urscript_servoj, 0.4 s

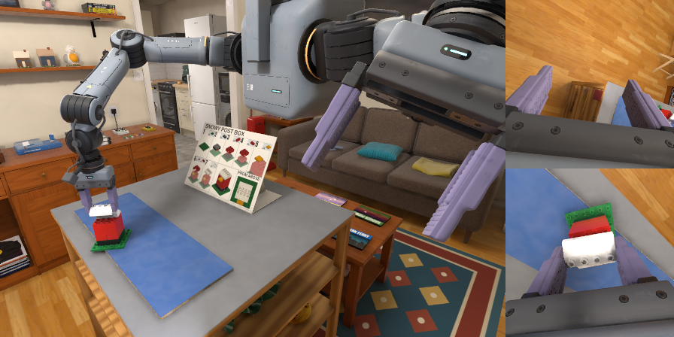R joints 97 26 -127 85 -57 9 -95, 532 -199 142, 0 0 -100, 91 -42 0, 63. L joints 77 125 -57 130 -65 14 -44, 325 532 452, 59 -3 -80, 38 -87 32, 94. Torso joints 752. Base. Camera 508 658 551, -46 -80 -38, -86 51 -2
servoj([1.7002, 0.4492, -2.2200, 1.4922, -0.9862, 0.1621, -1.6503]) # right
rq_move(85) # right
servoj([1.3502, 2.1796, -1.0001, 2.2763, -1.1295, 0.2515, -0.7646]) # left
rq_move(0) # left
set_torso([0.752])
set_base([0.000, 0.000, 0.0000])

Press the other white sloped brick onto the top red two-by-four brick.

servoj([1.6916, 0.4440, -2.2296, 1.4822, -0.9732, 0.1603, -1.6869]) # right
rq_move(123) # right
